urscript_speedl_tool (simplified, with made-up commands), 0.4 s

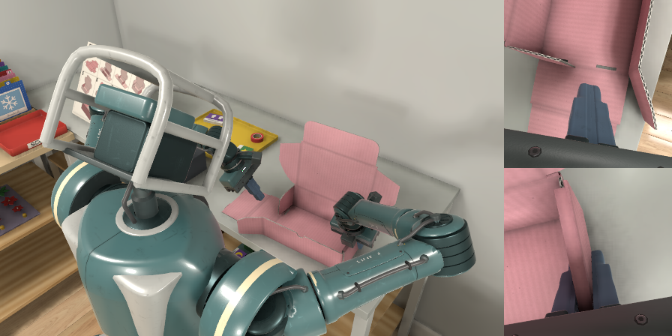R 263 856 807, 25 90 34, 81 -1 -58, 9. L 2 779 917, 51 86 -2, -56 31 -77, 0. Base. Camera 882, -1 60 80, 100 2 0

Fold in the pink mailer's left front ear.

right: speedl(in_tool([0.000, 0.000, 0.000, 0.00, 0.00, 0.00]), a=5)
right: rq_move(237)
left: speedl(in_tool([0.040, 0.192, -0.004, -0.20, -0.29, -0.08]), a=5)
left: rq_move(255)
set_base([0.000, 0.000, 0.000])
